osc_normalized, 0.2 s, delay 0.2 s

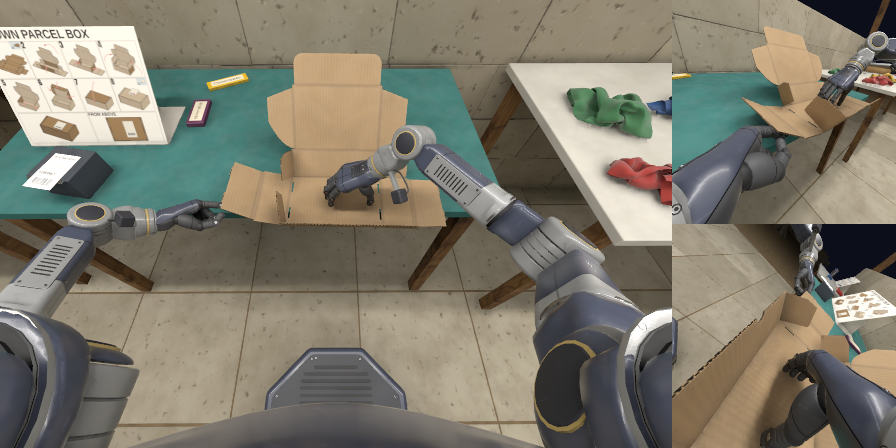R 526 -37 796, 11 1 -99, 2 100 1, 86, tips 15 -4 124, 21 97 125, 4 97 125, -13 98 122, -28 97 106. L 435 284 795, -20 -68 -71, -92 38 -10, 0, tips 33 -78 95, 28 -110 122, 5 -40 64, -10 -37 58, -22 -37 55. Base. Head 0 58. Camera 98 1 1367, 53 0 -85, 0 -100 0

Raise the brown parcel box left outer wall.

[0.000, 0.000, 0.000, 0.000, 0.000, 0.000, -0.70, 0.000, 0.000, 0.000, 0.000, 0.000, 0.000, 0.000, 0.000, 0.000, 0.000, 0.000, 0.000, 0.000, 0.000, 0.000, 0.067, -0.023, 0.053, 0.027, -0.109, -0.187, 1.00, 0.000, 0.000, 0.000, 0.000, 0.000, 0.000, 0.000, 0.000, 0.000, 0.000, 0.000, 0.000, 0.000, 0.000, 0.000, 0.000, 0.000, 0.000, 0.000, 0.000]
